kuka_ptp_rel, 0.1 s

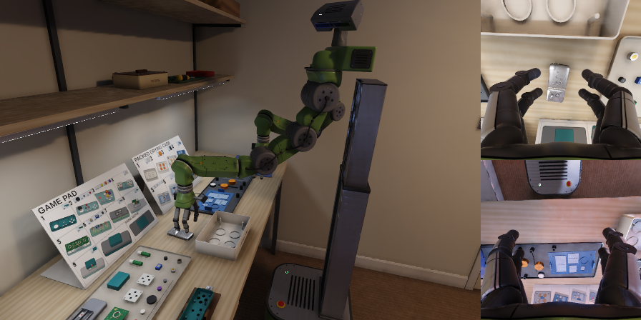R joints -47 -38 85 64 123 144 80, 314 55 191, 0 0 -100, 0 100 0, 126, tips 18 -74 147, 18 74 147, -18 74 147, -18 -74 147. L joints 27 21 24 50 39 -117 -77, 535 427 72, -1 -1 -100, -1 100 -1, 63, tips 18 40 147, 18 -39 147, -18 -39 147, -18 39 147. Torso joints 802. Base. Camera 76 1329 730, 24 -90 -35, -96 -27 3

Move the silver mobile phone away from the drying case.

L: PTP_REL {A1 -0.16, A2 1.22, A3 -1.27, A4 -1.24, A5 -0.74, A6 1.42, A7 -1.38}
L: GRIP(63.6)
